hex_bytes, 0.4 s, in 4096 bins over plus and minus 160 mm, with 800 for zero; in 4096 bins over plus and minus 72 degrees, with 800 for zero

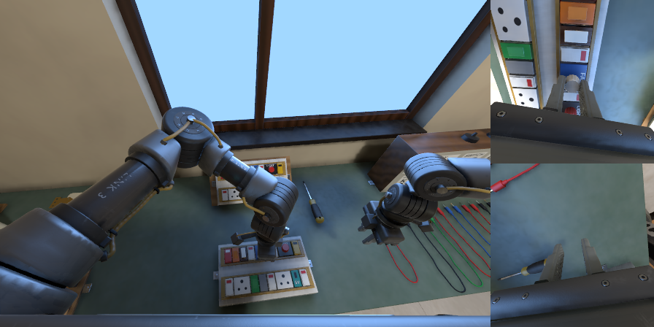R 386 583 215, 0 100 0, -7 0 -100, 30. L 60 624 184, 0 100 -1, 6 1 100, 23. Base. Head 0 48. Camera 705, 0 74 67, 100 0 0

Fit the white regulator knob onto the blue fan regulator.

800800800800800800BAE7FD7FE8C6800800800E18800800800800800
